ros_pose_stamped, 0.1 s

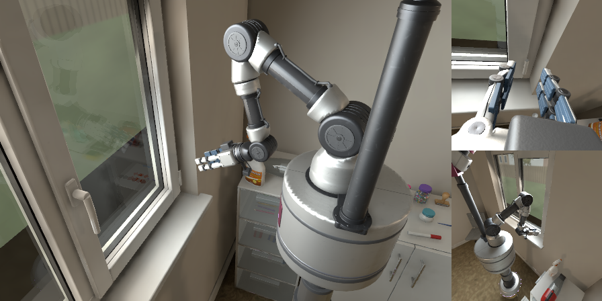R 473 -104 1237, 85 -15 -51, -21 -98 -5, 46. Camera 83 748 1905, 29 -78 -55, -94 -35 0
pose: {position: {x: 0.4726, y: -0.1042, z: 1.2373}, orientation: {x: 0.862, y: -0.106, z: 0.495, w: 0.029}}
gripper: {position: 0.0460}

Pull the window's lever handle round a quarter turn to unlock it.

pose: {position: {x: 0.4830, y: -0.0460, z: 1.2433}, orientation: {x: 0.838, y: -0.093, z: 0.537, w: 0.022}}
